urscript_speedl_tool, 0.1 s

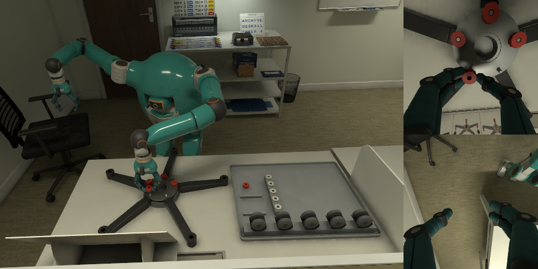R -729 680 1271, 0 100 -1, 100 0 4, 67, tips 0 -43 145, 12 41 147, -12 42 147. L -235 787 784, 0 100 -2, 99 0 -15, 18, tips 0 18 145, 12 -19 147, -12 -17 147. Base. Camera 872, -2 56 83, 100 3 0

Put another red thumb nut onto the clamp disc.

speedl(in_tool([0.000, 0.000, 0.000, 0.00, 0.00, 0.00]), a=5) # right
rq_move(119) # right
set_thumb([0.000, 0.000, 0.000]) # right
set_index([0.000, 0.000, 0.000]) # right
set_middle([0.000, 0.000, 0.000]) # right
speedl(in_tool([-0.002, -0.006, 0.038, 0.00, 0.00, 0.00]), a=5) # left
rq_move(248) # left
set_thumb([0.000, 0.000, 0.000]) # left
set_index([0.000, 0.000, 0.000]) # left
set_middle([0.000, 0.000, 0.000]) # left
set_base([0.000, 0.000, 0.00])
